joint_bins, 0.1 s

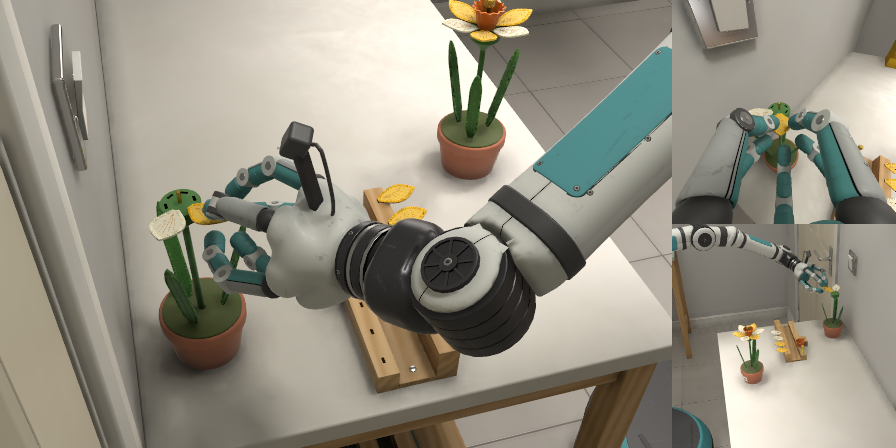R joints -17 84 36 98 -67 78, 888 12 224, 52 -79 -31, -64 -13 -75, 29, tips 0 -23 146, 22 -8 147, 13 18 146, -13 19 146, -22 -7 147. Torso joints 807. Base. Camera 945 543 704, -20 -71 -68, -96 27 0

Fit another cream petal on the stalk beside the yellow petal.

126 117 149 124 131 136 48 128 128 128 128 128 128 128 128 128 128 128 128 128 128 128 128 128 128 128
